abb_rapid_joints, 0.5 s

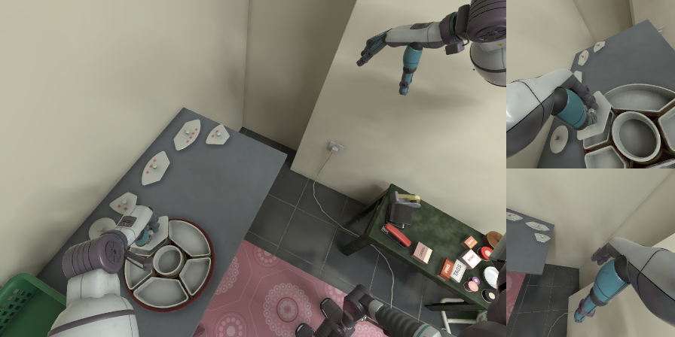R joints 92 68 -33 127 -107 100 -133, 597 -327 408, 0 0 -100, 100 0 0, 119, tips 21 -14 152, 30 130 154, 6 130 155. L joints 79 70 -58 96 93 -53 -24, 727 412 93, 0 -1 -100, -74 68 -1, 6, tips 21 -43 153, 34 -69 156, 9 -69 154. Torso joints 454. Base. Camera 396 352 898, 34 -35 -87, -64 -77 7
T_ROB_R: MoveAbsJ [92.0,67.6,-33.1,127.0,-106.9,99.9,-132.6], vmax, fine, tool0;
T_ROB_R: g_MoveTo 119.0;
T_ROB_R: Set_thumb [21.3,-13.6,151.9];
T_ROB_R: Set_index [29.9,129.6,153.6];
T_ROB_R: Set_middle [5.7,130.3,154.5];
T_ROB_L: MoveAbsJ [79.3,69.6,-58.3,96.1,92.6,-53.4,-24.4], vmax, fine, tool0;
T_ROB_L: g_MoveTo 6.1;
T_ROB_L: Set_thumb [20.9,-42.6,153.3];
T_ROB_L: Set_index [34.4,-69.0,155.6];
T_ROB_L: Set_middle [9.4,-69.3,154.2];
Set_torso [453.7];
Set_base [0.0,0.0,0.0];

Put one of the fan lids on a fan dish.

T_ROB_R: MoveAbsJ [92.0,67.5,-33.2,127.0,-106.9,100.0,-132.6], vmax, fine, tool0;
T_ROB_R: Set_thumb [21.2,-13.5,151.9];
T_ROB_L: MoveAbsJ [78.5,70.7,-57.7,95.4,95.0,-53.8,-27.4], vmax, fine, tool0;
T_ROB_L: g_MoveTo 0.0;
T_ROB_L: Set_thumb [22.3,-48.3,151.8];
T_ROB_L: Set_index [33.4,-64.1,154.9];
T_ROB_L: Set_middle [9.3,-68.7,154.2];
Set_base [-0.1,0.0,0.0];
